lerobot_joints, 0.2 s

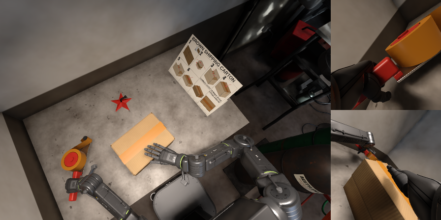R joints 35 28 -64 132 13 -75 42, 406 32 959, 22 17 -96, 76 58 28, 25, tips 46 87 63, 22 121 81, 4 129 86, -15 122 82, -34 103 71. L joints 18 7 16 86 -32 -71 41, 533 450 828, 2 19 -98, -53 -83 -17, 0, tips 4 -21 104, 14 -33 74, 4 -28 70, -7 -21 67, -17 -25 68. Torso joints 762. Base. Camera 375 111 1821, 25 -25 -94, -53 -85 8
{"right_j1.pos": 35.3, "right_j2.pos": 28.3, "right_j3.pos": -63.7, "right_j4.pos": 132.2, "right_j5.pos": 12.8, "right_j6.pos": -75.1, "right_j7.pos": 42.5, "right_grip.pos": 31, "right_thumb_x.pos": 46.3, "right_thumb_y.pos": 87.4, "right_thumb_z.pos": 62.7, "right_index_x.pos": 22.3, "right_index_y.pos": 121.3, "right_index_z.pos": 80.8, "right_middle_x.pos": 3.6, "right_middle_y.pos": 129.0, "right_middle_z.pos": 85.7, "right_ring_x.pos": -14.9, "right_ring_y.pos": 121.5, "right_ring_z.pos": 82.3, "right_little_x.pos": -33.7, "right_little_y.pos": 103.4, "right_little_z.pos": 71.4, "left_j1.pos": 17.6, "left_j2.pos": 7.1, "left_j3.pos": 16.1, "left_j4.pos": 85.7, "left_j5.pos": -32.2, "left_j6.pos": -71.0, "left_j7.pos": 40.9, "left_grip.pos": 0, "left_thumb_x.pos": 3.6, "left_thumb_y.pos": -21.3, "left_thumb_z.pos": 103.9, "left_index_x.pos": 13.9, "left_index_y.pos": -32.5, "left_index_z.pos": 73.9, "left_middle_x.pos": 4.5, "left_middle_y.pos": -27.6, "left_middle_z.pos": 70.3, "left_ring_x.pos": -7.4, "left_ring_y.pos": -21.1, "left_ring_z.pos": 67.0, "left_little_x.pos": -16.9, "left_little_y.pos": -25.3, "left_little_z.pos": 67.7, "t1.pos": 762.3, "forward.pos": 0.0, "left.pos": 0.0, "turn_left.pos": 0.0}

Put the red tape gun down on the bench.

{"right_j1.pos": 35.3, "right_j2.pos": 28.3, "right_j3.pos": -63.7, "right_j4.pos": 132.3, "right_j5.pos": 12.7, "right_j6.pos": -75.2, "right_j7.pos": 42.5, "right_grip.pos": 31, "right_thumb_x.pos": 45.6, "right_thumb_y.pos": 87.6, "right_thumb_z.pos": 62.8, "right_index_x.pos": 22.3, "right_index_y.pos": 122.3, "right_index_z.pos": 80.0, "right_middle_x.pos": 3.7, "right_middle_y.pos": 128.9, "right_middle_z.pos": 85.8, "right_ring_x.pos": -14.8, "right_ring_y.pos": 121.6, "right_ring_z.pos": 82.1, "right_little_x.pos": -33.0, "right_little_y.pos": 103.1, "right_little_z.pos": 71.8, "left_j1.pos": 13.9, "left_j2.pos": 9.1, "left_j3.pos": 14.2, "left_j4.pos": 83.6, "left_j5.pos": -29.0, "left_j6.pos": -62.2, "left_j7.pos": 44.6, "left_grip.pos": 0, "left_thumb_x.pos": 3.7, "left_thumb_y.pos": -22.5, "left_thumb_z.pos": 103.8, "left_index_x.pos": 13.2, "left_index_y.pos": -32.3, "left_index_z.pos": 71.6, "left_middle_x.pos": 4.8, "left_middle_y.pos": -26.5, "left_middle_z.pos": 65.7, "left_ring_x.pos": -7.4, "left_ring_y.pos": -20.4, "left_ring_z.pos": 63.7, "left_little_x.pos": -14.3, "left_little_y.pos": -23.3, "left_little_z.pos": 62.3, "t1.pos": 762.4, "forward.pos": 0.0, "left.pos": 0.0, "turn_left.pos": 0.0}
